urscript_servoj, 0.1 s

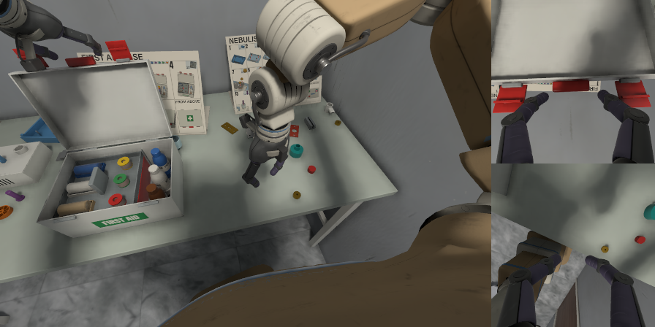R joints 117 22 -107 125 -71 16 -93, 308 -171 174, 0 0 -100, 25 -97 0, 38, tips 0 -27 146, 0 27 146. L joints 119 4 -116 44 -55 12 39, 684 160 363, 69 -11 -72, 17 99 1, 78, tips 0 48 146, 0 -47 147. Torso joints 552. Base. Camera 89 -29 564, 56 -23 -80, -38 -92 0
servoj([2.0412, 0.3917, -1.8615, 2.1814, -1.2421, 0.2790, -1.6216]) # right
rq_move(179) # right
set_thumb([0.000, -0.027, 0.146]) # right
set_index([0.000, 0.027, 0.146]) # right
servoj([2.0706, 0.0734, -2.0219, 0.7602, -0.9613, 0.2074, 0.6739]) # left
rq_move(96) # left
set_thumb([0.000, 0.048, 0.146]) # left
set_index([0.000, -0.047, 0.147]) # left
set_torso([0.552])
set_base([0.000, 0.000, 0.0000])

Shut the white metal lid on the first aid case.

servoj([2.0414, 0.3916, -1.8613, 2.1822, -1.2424, 0.2790, -1.6207]) # right
set_index([0.000, 0.026, 0.147]) # right
servoj([2.0582, 0.1125, -1.9972, 0.8429, -0.9545, 0.1493, 0.6964]) # left
set_thumb([0.000, 0.047, 0.146]) # left
set_index([0.000, -0.048, 0.147]) # left
